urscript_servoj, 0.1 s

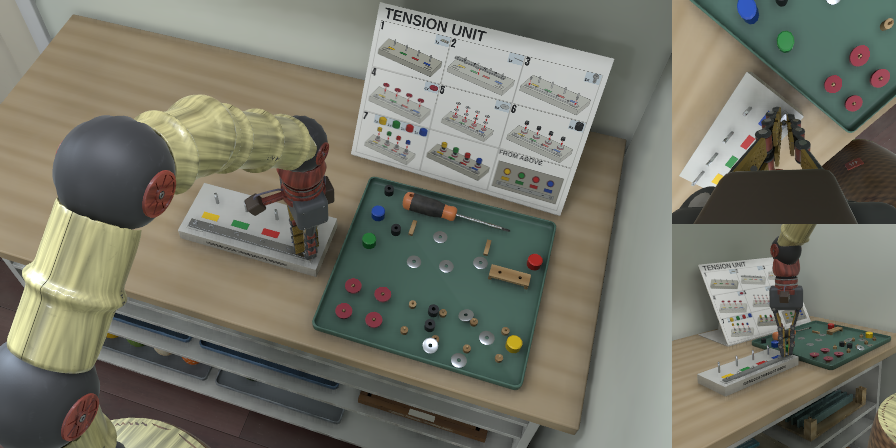R joints -8 9 33 95 1 43 38, 553 81 54, -1 1 -100, -52 -86 -1, 8. Torso joints 141. Camera 35 -401 1153, 44 35 -83, 60 -80 -3
servoj([-0.1441, 0.1572, 0.5794, 1.6634, 0.0183, 0.7420, 0.6718])
rq_move(240)
set_torso([0.141])

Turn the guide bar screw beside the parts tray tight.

servoj([-0.1428, 0.1468, 0.5822, 1.6752, 0.0060, 0.7313, 1.1769])
rq_move(243)
